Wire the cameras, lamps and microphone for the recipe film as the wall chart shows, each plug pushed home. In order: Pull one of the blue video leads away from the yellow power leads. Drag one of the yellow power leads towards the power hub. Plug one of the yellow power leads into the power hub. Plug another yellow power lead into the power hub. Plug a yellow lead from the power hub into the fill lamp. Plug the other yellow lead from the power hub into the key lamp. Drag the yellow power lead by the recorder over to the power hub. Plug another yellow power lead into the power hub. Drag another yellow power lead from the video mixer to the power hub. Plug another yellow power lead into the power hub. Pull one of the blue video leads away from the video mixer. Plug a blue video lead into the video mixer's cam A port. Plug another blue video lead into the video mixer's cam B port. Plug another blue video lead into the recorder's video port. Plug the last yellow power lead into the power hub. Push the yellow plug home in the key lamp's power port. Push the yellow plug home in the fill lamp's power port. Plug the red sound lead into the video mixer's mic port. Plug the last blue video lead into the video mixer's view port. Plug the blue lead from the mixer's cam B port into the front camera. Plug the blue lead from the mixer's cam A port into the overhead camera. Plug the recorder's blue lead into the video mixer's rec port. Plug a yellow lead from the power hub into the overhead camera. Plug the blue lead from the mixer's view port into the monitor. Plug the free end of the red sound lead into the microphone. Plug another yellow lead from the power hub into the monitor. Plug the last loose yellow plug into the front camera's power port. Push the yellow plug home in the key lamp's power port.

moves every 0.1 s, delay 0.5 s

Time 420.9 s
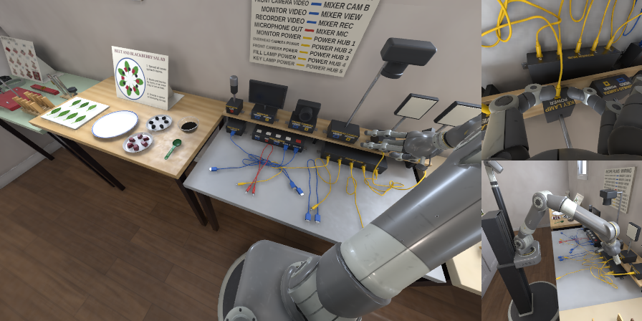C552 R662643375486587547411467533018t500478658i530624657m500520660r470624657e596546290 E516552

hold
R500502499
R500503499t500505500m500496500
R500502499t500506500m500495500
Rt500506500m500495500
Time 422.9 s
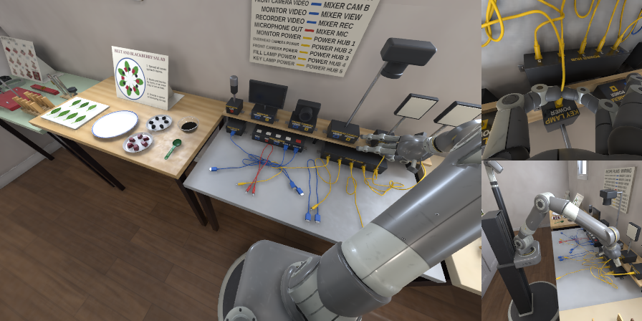C552 R662649377486586549411467532000t500488657i530616664m500508659r470617663e598549292 E516552

Rt500508496i500498501m500486493r500498502
R502500505t500506497i500501499m500489495r500502499
R503499506t500504498i500505497m500493497r500506497
R504499508t500502499i500507496m500496499r500507495
R504500509i500508495m500497499r500508494e500504508
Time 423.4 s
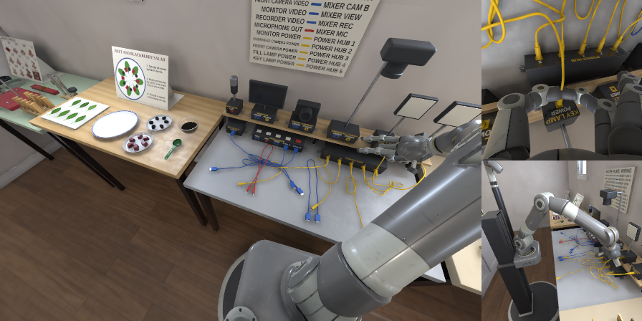C552 R662649377486586549411467532000t500490656i530606671m500506658r470605671e598549292 E516552

R503500511i500507495r500507495
R500501510i500506496r500506496
R501500509
R501501510i500503498r500503498
R501501511
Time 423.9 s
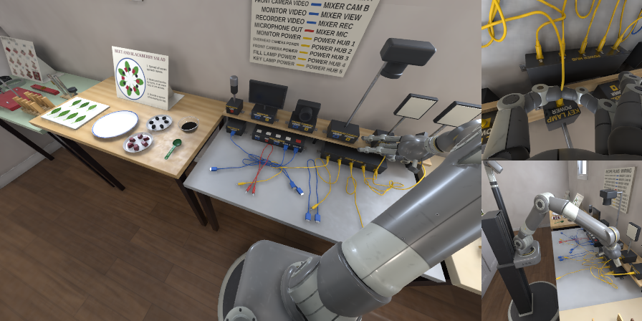C552 R664649378486586549411467533000t500488658i530610668m500508660r470610668e599550293 E516552

R500500512i500501499m500492497r500501500
R500500514
R500500516t500505498i500499500m500490496r500498501
Rt500506498i500498501r500500499
Ri500498502m500489495r500501499
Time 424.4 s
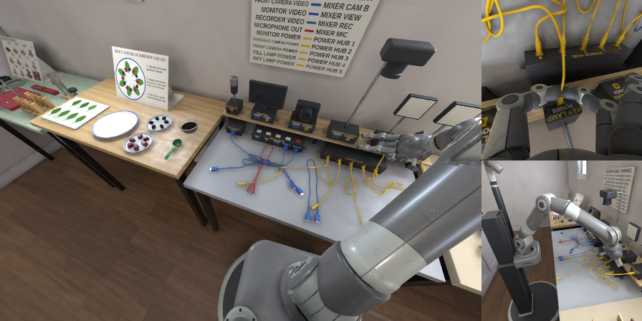C552 R664649379486586549411467533000t500487657i530617664m500510660r470616664e599550294 E516552

Rt500507498i500498502m500488495r500498501
hold
Rt500508497i500499500m500487494r500496503
R500500513
R500500511t500509497i500499501m500485493r500498502
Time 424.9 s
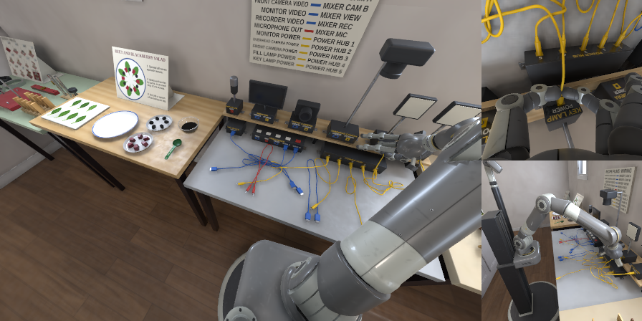C552 R664649380486586548412467533000t500487657i530616664m500510659r470617663e599551295 E516552

R499500506t500509496i500497502r500498502
R499500502t500510496m500484492r500497502
R499500500
R499500499t500511495i500498501m500483491r500499500
R500500498t500511494m500483490r500499501
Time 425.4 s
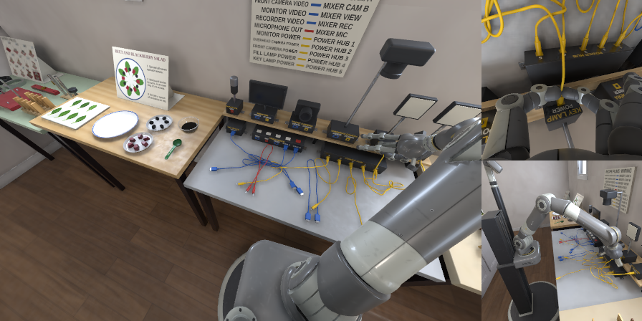C552 R664649379486586549412467533000t500487657i530614665m500510659r470613666e599551295 E516552

Ri500498501m500482489r500498501
hold
Rt500512492i500498501m500481487
Rm500480487r500499501
hold
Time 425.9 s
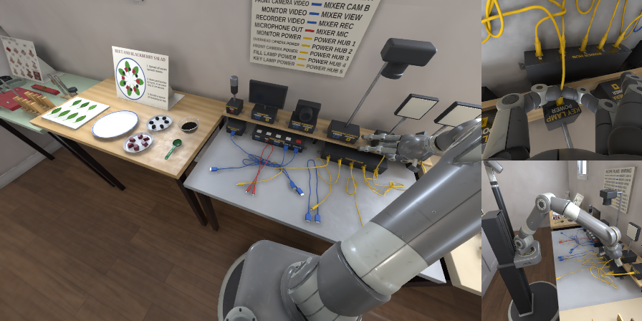C552 R664649378486586549411467533000t500487658i530610668m500509660r470610668e598550293 E516552

R499500500t500513492i500498501m500479486r500498501
R500500502
R501500504t500514491i500498502m500478485r500498501
R502500506i500497502m500477484r500497501
R502500506t500515490r500497502
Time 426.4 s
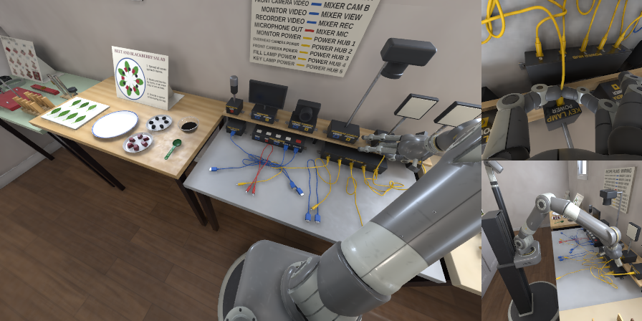C552 R664649378486586549411467532000t500488658i530608669m500509660r470608669e599550293 E516552

R501499504m500476483
R500499502
R500500501t500510493i500505497m500483488r500505497
Rt500501497i500513491m500496495r500515490
Rt500494500i500519487m500506500r500516489
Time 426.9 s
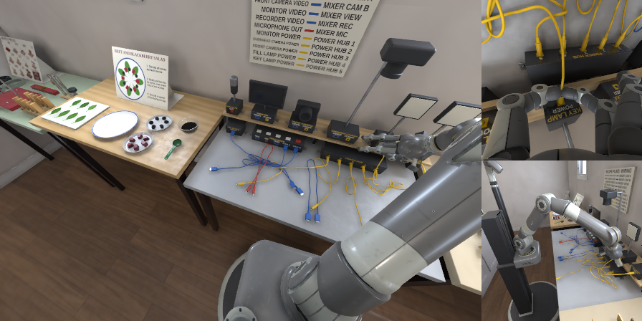C552 R664649379486586548411467533000t500488658i530604671m500509660r470604671e599550294 E516552

Rt500493500i500517488m500508500r500515489
Rt500493501m500508501r500510492
Rt500496501
Rt500499500m500501500
R500499500
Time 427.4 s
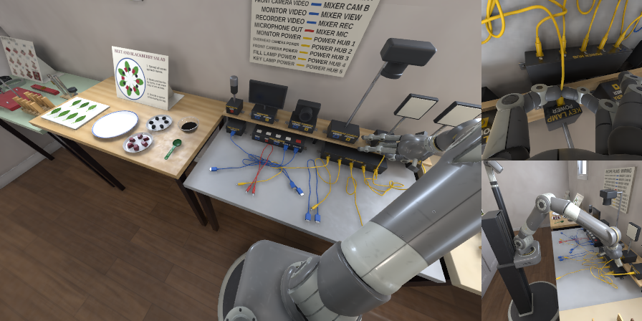C552 R664649378486586549411467533000t500487657i530611667m500509659r470612667e599550293 E516552

R499497497
R497495493
R494493486
R492492481
R492494479
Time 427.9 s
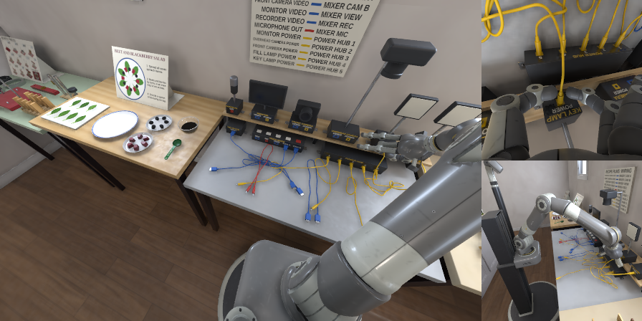C552 R664649379486586549411467532014t500480658i530625657m500517660r470624657e599550293 E516552

R492497480
R494499485
R496500491
R498501496
hold
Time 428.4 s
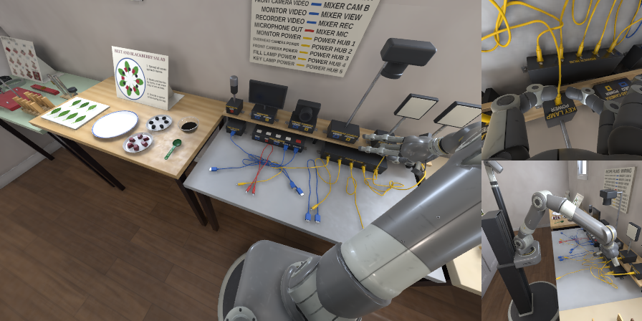C552 R661646372486586549411467532013t500481658i530625657m500517660r470624657e596546289 E516552

hold
R506495498t500497500m500503500
R514490497
R529485494
R543483492500499500500
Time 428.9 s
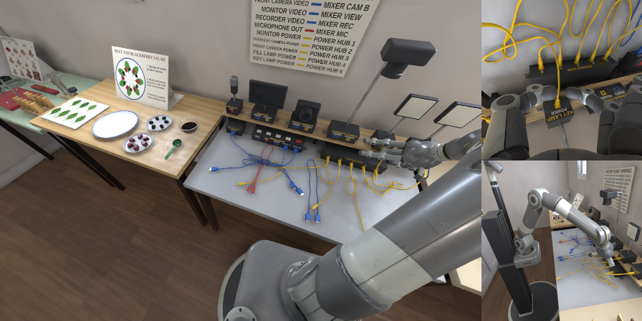C552 R659646366486586549411467532013t500481658i530625657m500517660r470624657e593543285 E516552

R552487490
R554493490501499500500
R553497490501498499500
R547500491
R528503496e519523505
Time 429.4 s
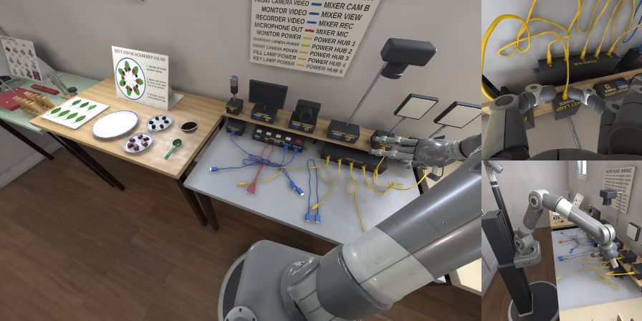C552 R668640364486586549411468532018t500478658i530625657m500519660r470624657e596544285 E516552

R509506502
R500511507
R500516509
R502519510
R502517510
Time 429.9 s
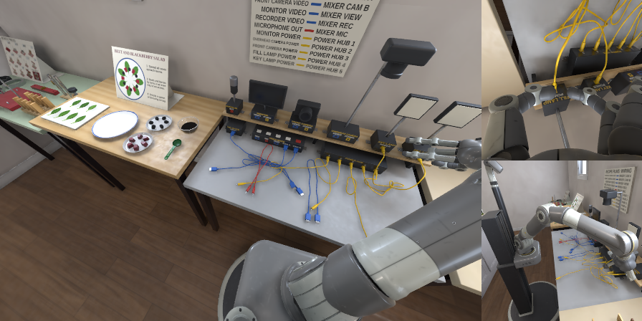C552 R695638359485586548410467530018t500478658i530625657m500520660r470624657e615561286 E516552

R501512507
R500507503
R500502501
hold
R500500500
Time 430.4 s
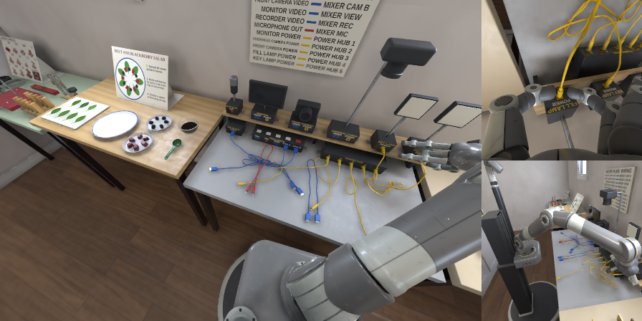C552 R697645363485586549410468530018t500478658i530625657m500520660r470624657e618566289 E516552

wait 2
R498500501
R496501502t500505500m500496500
Rt500506500m500495500
Rm500495500
Rt500504500m500495500
